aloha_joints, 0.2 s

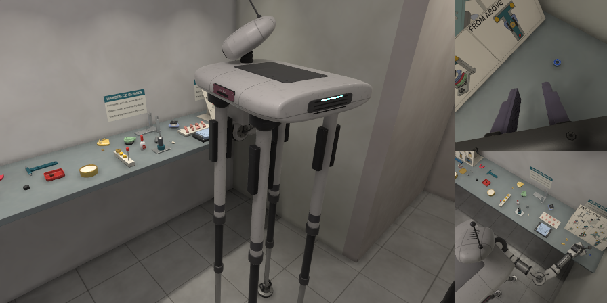R joints 86 89 -86 83 68 -58 -150, 783 -483 934, 56 -32 -76, -47 -88 3, 32. Torso joints 603. Base. Camera -812 691 1595, 76 -47 -45, -52 -85 1
[1.501, 1.557, -1.505, 1.448, 1.195, -1.010, -2.620, 0.29, 0.603, 0.000, 0.000, 0.000]

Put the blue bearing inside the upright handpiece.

[1.460, 1.515, -1.516, 1.320, 1.101, -0.946, -2.559, 0.29, 0.610, 0.000, 0.000, 0.000]
